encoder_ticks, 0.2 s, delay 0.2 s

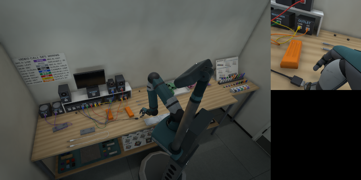R joints 9 56 141 -61 40, 448 -24 59, 29 35 -89, 77 -64 0, 21, tips 15 22 124, 15 72 125, 6 43 74. Torso joints 744. Base. Camera -212 736 1282, 53 -54 -66, -69 -72 3
2145,2682,3653,1349,2508,21,15,22,124,15,72,125,6,43,74,744,0,0,2048

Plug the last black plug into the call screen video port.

2093,2743,3589,1343,2532,21,15,22,124,15,72,125,6,43,74,744,0,0,2048
